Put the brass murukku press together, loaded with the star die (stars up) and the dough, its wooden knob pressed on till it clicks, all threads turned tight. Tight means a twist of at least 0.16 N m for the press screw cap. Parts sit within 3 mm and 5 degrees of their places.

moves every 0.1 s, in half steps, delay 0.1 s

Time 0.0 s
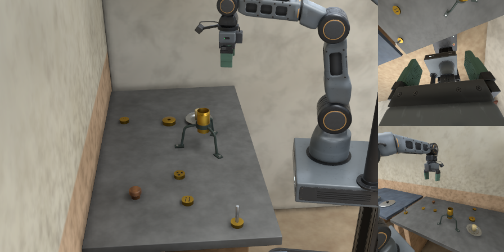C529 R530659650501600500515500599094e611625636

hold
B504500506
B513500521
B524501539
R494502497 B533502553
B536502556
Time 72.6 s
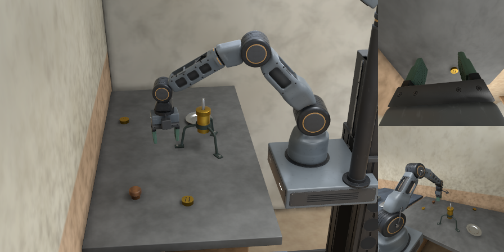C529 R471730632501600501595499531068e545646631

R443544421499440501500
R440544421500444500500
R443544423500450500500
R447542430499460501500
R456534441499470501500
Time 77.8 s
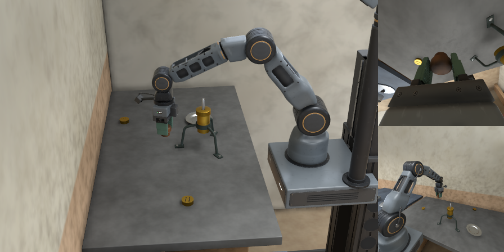C529 R479715643500600500520500598042e558636636

R558462582500480500500
R560466582500480500500
R560470582501480499500
R559474584501482499500
R558480582501484499500
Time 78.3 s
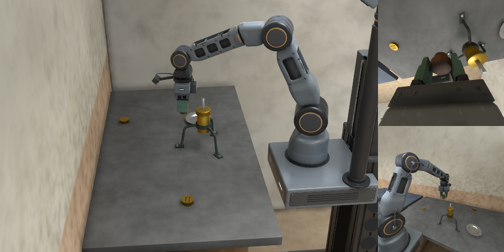C529 R494706663500600499503501600042e572630641

R556488581501486499500
R550496570501490499500
R539502555500494500500
R529504540500496500500
R517504526
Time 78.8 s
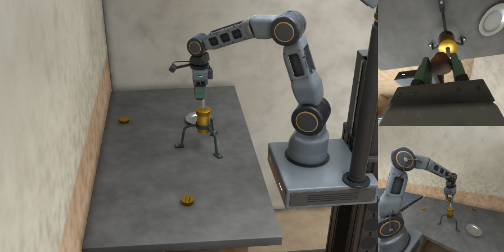C529 R507705681500600499494501600042e578628644

R509504514
R503502506
hold
hold
hold
hold
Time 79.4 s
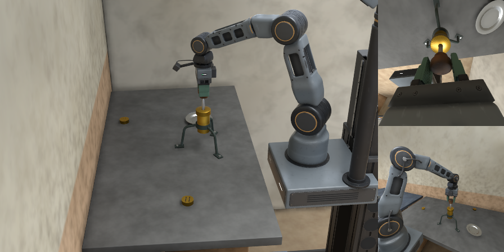C529 R509705683500600499493501600042e578628644

R499504499
R497506497
R500508497
R501508499
R500506500
R500506500
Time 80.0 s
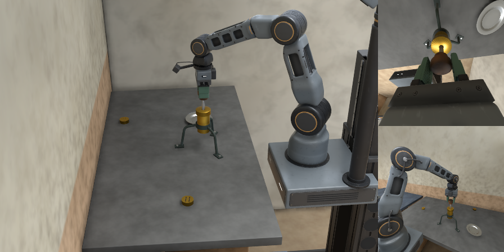C529 R509707683500600499493501600042e578628644

R500504500
hold
hold
R500518500
R500532500
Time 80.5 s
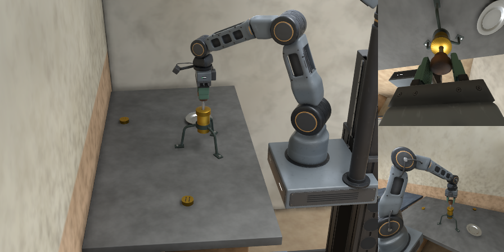C529 R509709683500600499493501600042e577629645

R500510500
R501488499
R499484499
hold
R500496500
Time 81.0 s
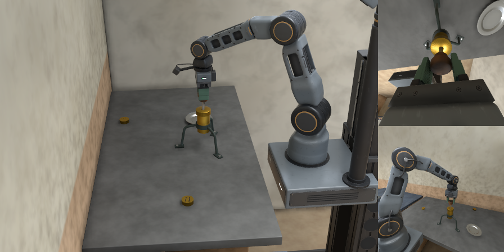C529 R509708683500600499493501600042e577629644

hold
hold
R500504500
R500508500
R500506500
hold
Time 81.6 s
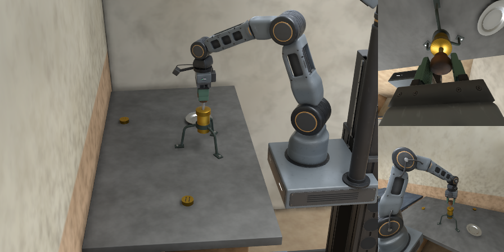C529 R509709683500600499493501600042e577629645

hold
R500498500500500500520
hold
hold
hold
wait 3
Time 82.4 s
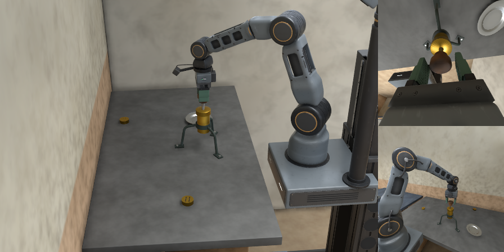C529 R509709683500600499493501600062e577629645

hold
hold
R501490499
R503476500
R508454500
R517438502
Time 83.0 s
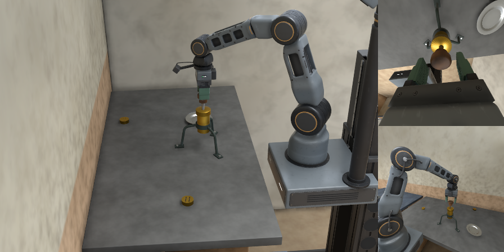C529 R510704683500600499493501600062e579628643

R533436503
R547444505
R551462503
R545480504
R533490503
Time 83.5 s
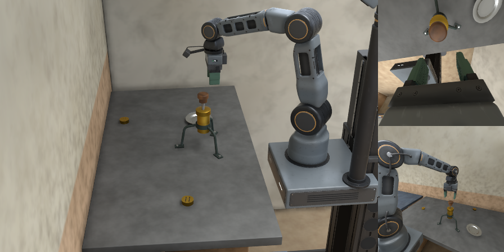C529 R522691684500600499493501600062e590625638

R520496502
hold
R501500501
hold
hold
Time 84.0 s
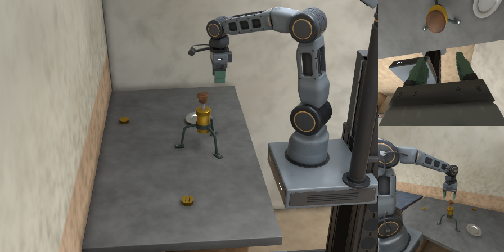C529 R524691684500600499493501600062e592625637

hold
hold
hold
hold
hold
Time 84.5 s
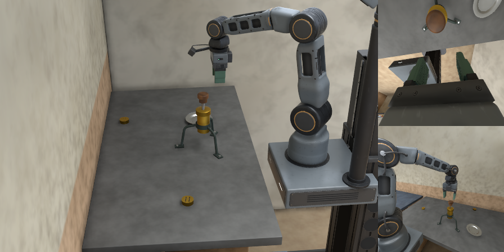C529 R524691684500600499493501600062e592625637

done
